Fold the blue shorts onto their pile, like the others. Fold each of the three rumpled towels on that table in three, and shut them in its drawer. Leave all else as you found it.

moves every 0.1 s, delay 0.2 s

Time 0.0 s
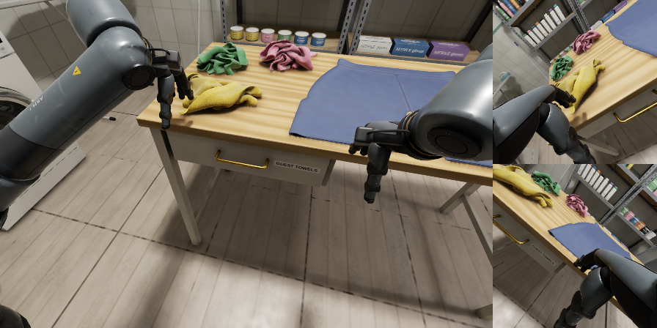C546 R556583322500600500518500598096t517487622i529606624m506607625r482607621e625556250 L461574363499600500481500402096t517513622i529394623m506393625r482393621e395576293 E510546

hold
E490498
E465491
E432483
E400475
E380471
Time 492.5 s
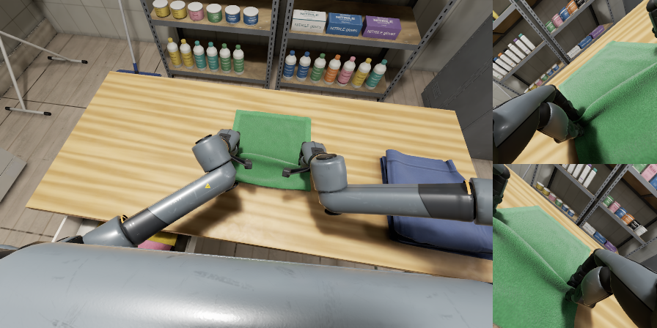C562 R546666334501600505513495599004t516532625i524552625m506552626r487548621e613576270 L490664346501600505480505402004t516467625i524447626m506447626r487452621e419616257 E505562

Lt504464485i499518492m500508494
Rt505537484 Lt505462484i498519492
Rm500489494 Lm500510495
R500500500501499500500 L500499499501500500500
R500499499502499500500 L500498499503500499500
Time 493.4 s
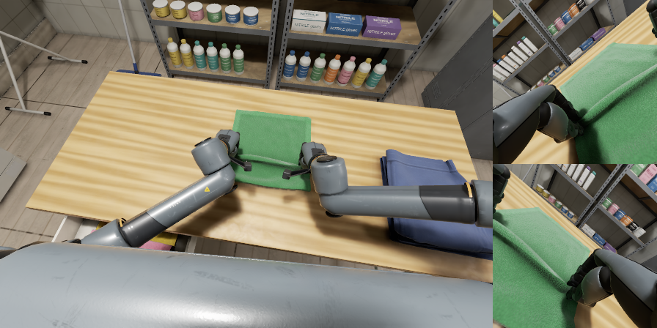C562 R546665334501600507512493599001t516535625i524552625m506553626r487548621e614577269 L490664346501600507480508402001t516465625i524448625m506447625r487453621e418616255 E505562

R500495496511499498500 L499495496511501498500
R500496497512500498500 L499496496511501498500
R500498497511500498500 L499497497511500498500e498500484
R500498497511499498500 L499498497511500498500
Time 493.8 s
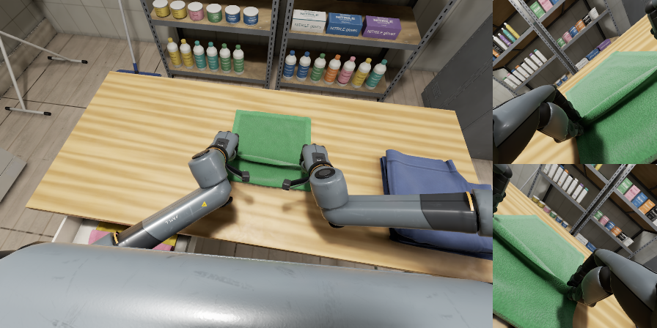C562 R546663333504597523510477597001t515535625i524552625m506553626r487548621e614578267 L490661345504597523480524405001t516465625i524448625m506446626r487453621e416616248 E505562

R500499497512499499500 L499499497512500499500
R500499497512500499500 L500499497512500498500
R501499497511500498500 L500499497511500498500
R500499497511500498500e495508500 L499500497511501498500e501500488
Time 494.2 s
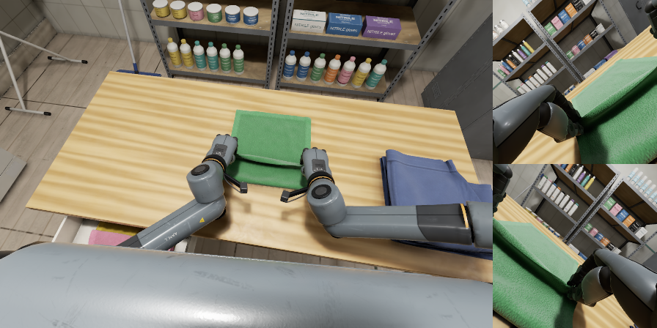C562 R546661332506592540509460591000t515536625i524552625m506553626r487548621e614582264 L489660344506591540481540411001t516464625i524447626m506446626r487453621e417616240 E505562

R500500498511500498500 L499500498511500498500
R500500499510500498500 L499501498509500499500
R500501499507500499500 L500501498507501499500
R500501499505500499500 L500501499506501499500
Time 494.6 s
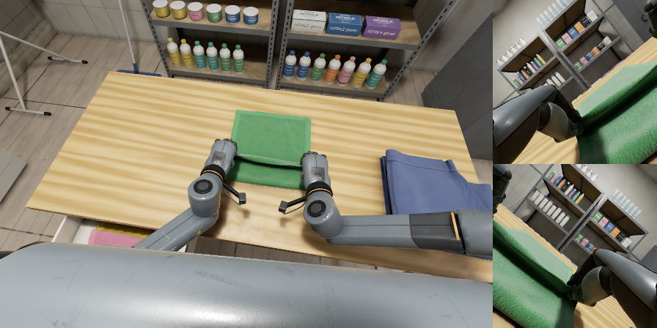C562 R546661332509583555507445583000t515536624i524552626m506553626r487548621e612586263 L489659344509583555482556419001t516464625i524447626m506446626r487453621e418617235 E505562

R500500499504500499500 L499501500504500499500
L499500500
hold
hold
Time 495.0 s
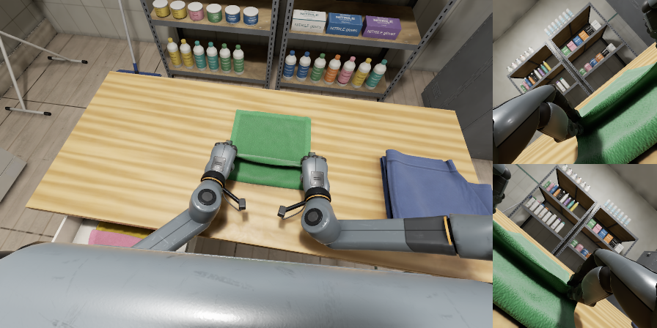C562 R546661332510578562506437578000t515536624i524553626m506553626r487548621e610588262 L489659344511578562483563424001t516464625i524447626m506446626r487453621e417616235 E505562

R501501500 L500500500
R501502500499500500500 L500501500500500501500
R500503500499501501500 L500503500
R500504499499501501500 L499504500499500500500
R500505498498500500500 L499505499498500500500
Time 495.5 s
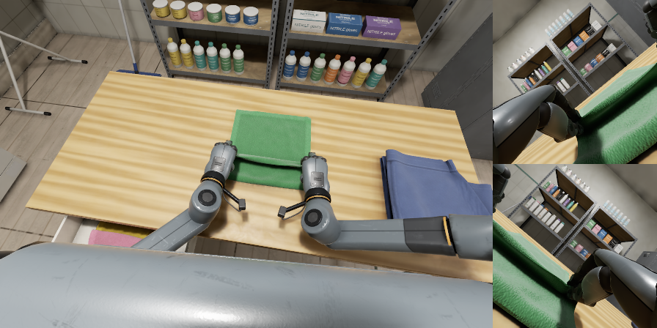C562 R546661332510578562506437578000t515536624i524553626m506553626r487548621e610589262 L489659344510578562482563424001t516464625i524447626m506446626r487453621e417616235 E505562

R500505498498500500500 L499505499498500501500
R500505498496500501500 L500504498497500501500
R500505497495500501500 L500504497495500501500
R500504497494500501500 L499503497494500501500
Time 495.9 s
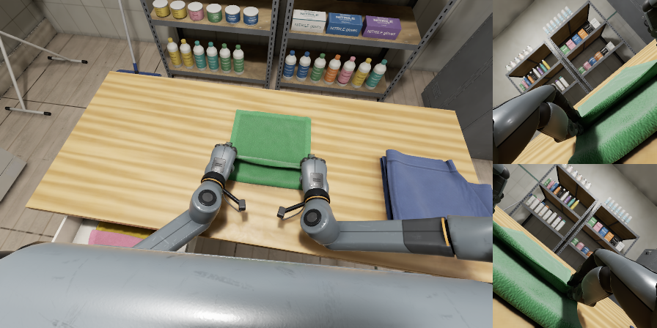C562 R546663331510579560508439579000t515536624i524553626m506553626r487548621e610589262 L489661343510579560482561423001t516464625i524447626m506446626r487453621e417616235 E505562

R500503497493500501500 L499503498493500501500
R500502499491500501500 L499502499491500502500
R500502501489500502500e504490505 L500501501490499502500
R500502501488500502500 L500501502489499502500
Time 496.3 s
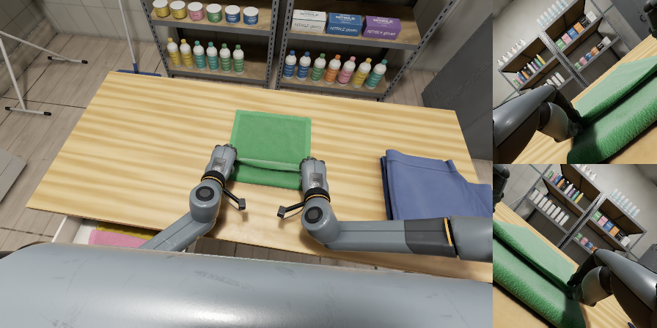C562 R546665330509585552509447584000t515536624i524552625m506553626r487548621e611588262 L489663342509584553481554418001t516464625i524447626m506446626r487453621e419617233 E505562

R500502501488500502500 L500502502488500502500
R500503501488500502500 L500502501488500502500
R500503501487500502500 L500501502488500502500
R500503501487500502500 L500502502487499502500
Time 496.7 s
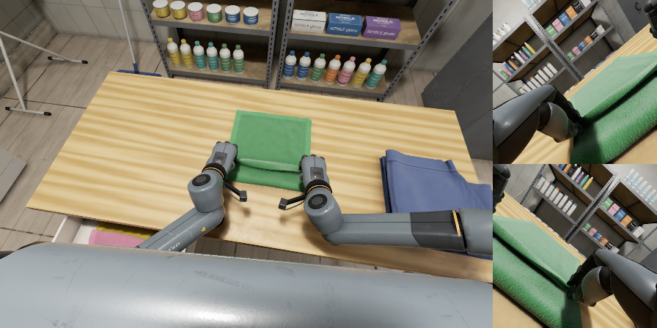C562 R546666330506592538510462592000t515536624i524552625m506553626r487548621e612584263 L489664342506592538480539410001t516464625i524447626m506446626r487453621e419617237 E505562

R501503502488500502500 L500502503487499502500
R501504502489501501500 L500501503489499502500
R501504501490501501500 L500502503491499502500
R501503500492500501500e500493507 L500502502493499501500
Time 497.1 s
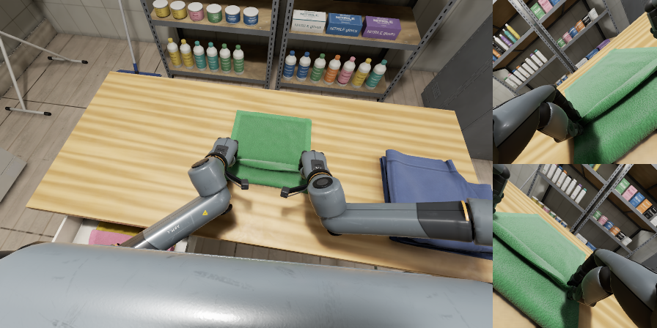C562 R546666330503598521512479597000t515536625i524552625m506553626r487548621e614581265 L489664342503598521480521404001t516464625i524447626m506446625r487453621e418617245 E505562

R501503501494500501500 L500502501494499501500
hold
L500501501499500500500
hold
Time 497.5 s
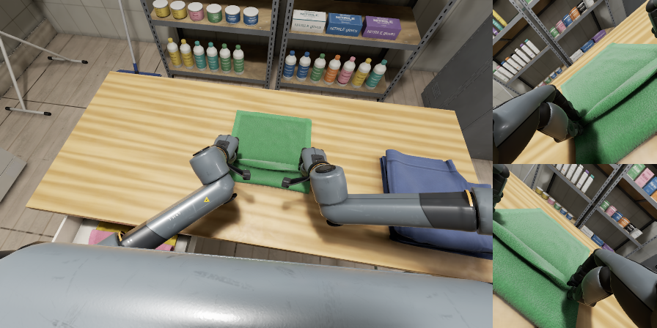C562 R546666331501599510512490599000t515536625i524552625m506553625r487548621e614578268 L489664342501599511480511403001t516464625i524448626m506446625r487453621e419617249 E505562

hold
hold
R501503499498500500500 L500502501498499500500
R501502500496500500500t506534485 L500502501497499500500
R501503502495500500500t505527489i499486494m500493496r500502500 L500502502496500501500t503473489i499514494m500507496r500497500
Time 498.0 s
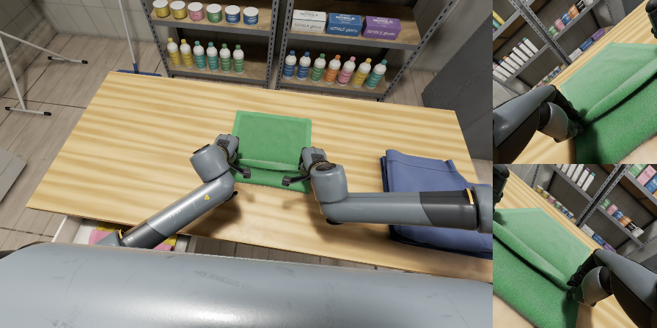C562 R546666331501600509513491599000t515536625i524552625m506553625r487548621e614577268 L489664342501600509480509402001t516464625i524448626m506447625r487453621e419617250 E505562

R501504503496500500500t503515496i500497499m500497498r500504500 L500502504496500501500t502486495i500505497m500503498r500495500
R502503504t502500499i501507500m500507499r499508500 L500502505t501501499i501493499m500494499r499491500
R502503504t502504499i500503499m500501499r499506500 L500502505t501497499i500497500m500499500r499494500
R502504504t502498499i501508498m500506499r499507500 L500501505t501503499i501494499m500494500r499492500
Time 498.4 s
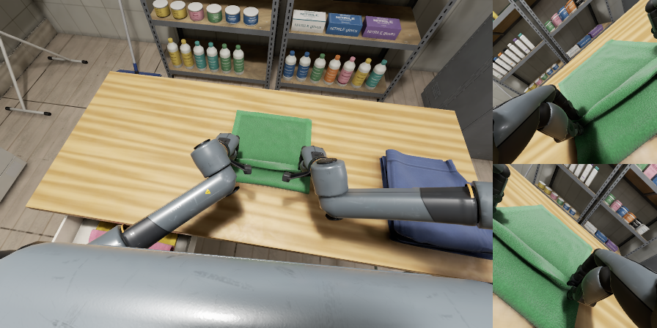C562 R546666331501600503513497599000t515536625i524552625m506553625r487548621e614576269 L489664343500600504480504402001t516464625i524447626m506446625r487452621e420617253 E505562

R501503505t502501499i500504499m500502500r500503500 L501501505t500501499i500497499m500497500
R502501505t502495499i501510499m500509500r499508500 L501501505t500508499i501491498m500492500r499491500
R501501504t501497499i501506500m500506501r500504500 L501500504t500504500i500497500m500498500r500497500
R501501504t501490499i501511499m500512500r499509500 L500500504t500509500i501494500m500494500r499493500
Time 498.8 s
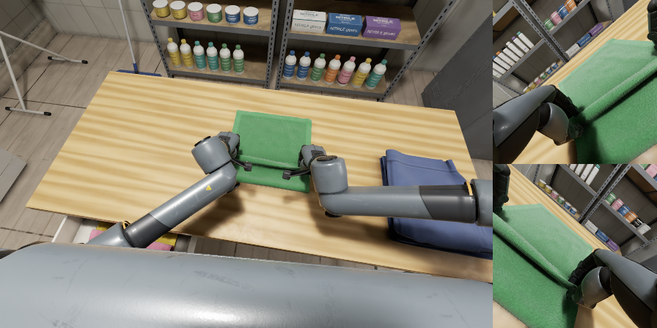C562 R546667332501600502512498599007t517535624i525559624m506558624r487557621e613576270 L489665344500600503480502402008t517466623i525440625m506441625r486442621e421617254 E505562

R500501504t500492499r500504500 L500500504t500508500i500498501r500496500
R500501504t500486500i501512500m500514500r499509500 L501500504t500513499i501492500m500491500r499491500
R500500504t499488500i500504501m500505500 L501501503t500508500i500498500m500497500r500497500
R501500504t499484500i500505502m500506501r499510500 L500501503t500511500i501493500m500493500r499493500
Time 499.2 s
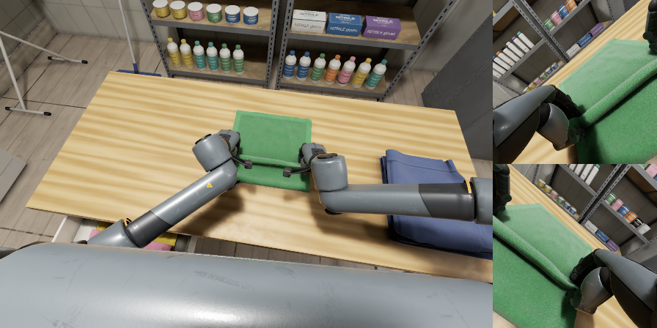C562 R547667334501600502513498599023t518529622i526569623m506568624r486565621e613576270 L490665346500600503480503402022t517473623i525434624m506435625r486435621e421617255 E505562

R501501503t499487499m500502500 L500500503i500496500m500496500r500496500
R500500503t500486499i500505500m500505500r499508500 L501500503t500512499i501491500m500491500r499491500
R500500503t500489500i500504500m500504500 L501500504t500507500i500496500m500496500r500496500
R500500503t500490500i501505500m500505500r499506500 L501500504t500510500i501493500m500492500r499492500
